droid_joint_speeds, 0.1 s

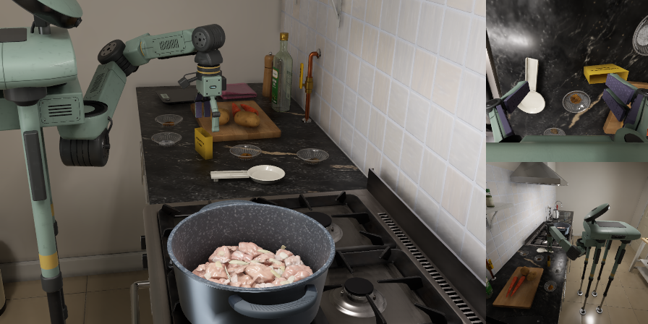R joints -71 113 59 117 55 104 123, 574 25 132, 0 0 -100, 0 100 0, 120. Torso joints 599. Base. Camera 146 -1512 693, 30 87 -39, 95 -32 2

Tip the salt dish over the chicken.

[-0.21, 0.06, 0.02, 0.07, -0.05, -0.09, -0.51, 0.00, 0.000, 0.000, 0.000, 0.00]
